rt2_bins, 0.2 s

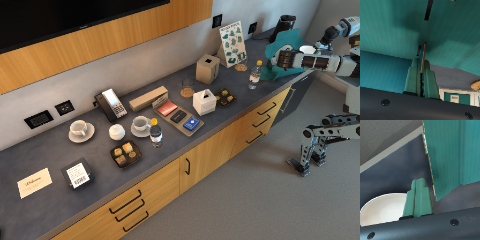R 493 -170 56, 15 7 -99, 17 98 10, 0. L 576 212 41, 52 -13 -84, 22 97 -1, 2. Base. Camera -323 1529 1082, 56 -32 -76, -49 -87 0

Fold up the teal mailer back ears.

0 130 129 108 120 134 128 255 128 128 128 128 128 128 255 128 128 128
